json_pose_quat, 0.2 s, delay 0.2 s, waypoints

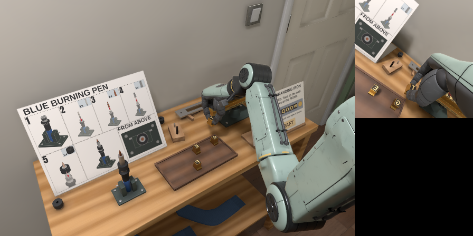R 612 -4 935, 5 2 -100, 94 34 5, 5, tips 19 38 149, 21 70 150, 8 53 80, -13 49 72. Base. Camera -63 294 1532, 75 -19 -63, -26 -96 -2
{"arm": {"position": [0.612, -0.004, 0.935], "rotation": [0.013, 0.573, 0.819, 0.024], "gripper": 0.005, "thumb": [0.019, 0.038, 0.149], "index": [0.021, 0.070, 0.150], "middle": [0.008, 0.053, 0.080], "ring": [-0.013, 0.049, 0.072]}, "base": [0.000, 0.000, 0.000]}

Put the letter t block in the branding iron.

{"arm": {"position": [0.669, -0.059, 0.974], "rotation": [0.023, 0.587, 0.808, 0.039], "gripper": 0.000, "thumb": [0.021, 0.053, 0.144], "index": [0.024, 0.055, 0.145], "middle": [0.008, 0.054, 0.076], "ring": [-0.013, 0.051, 0.068]}}
